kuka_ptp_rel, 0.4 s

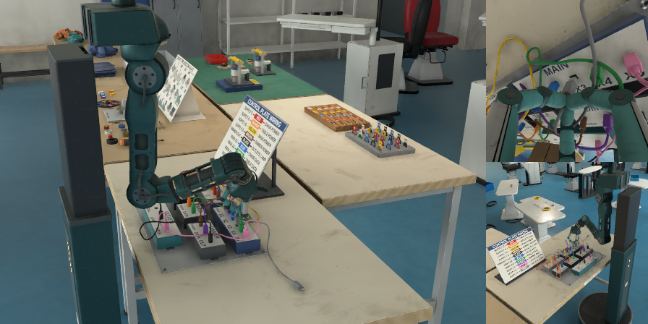R joints 22 -11 124 45 -87 148, 346 27 915, -2 35 -94, -90 -41 -13, 1, tips 0 -10 137, 7 4 135, -7 4 138. Torso joints 757. Base. Camera -272 -1488 1744, 36 85 -37, 92 -39 0

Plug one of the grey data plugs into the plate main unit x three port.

PTP_REL {A1 -0.39, A2 -0.30, A3 -0.55, A4 -0.13, A5 0.86, A6 -0.35}
GRIP(0.0)
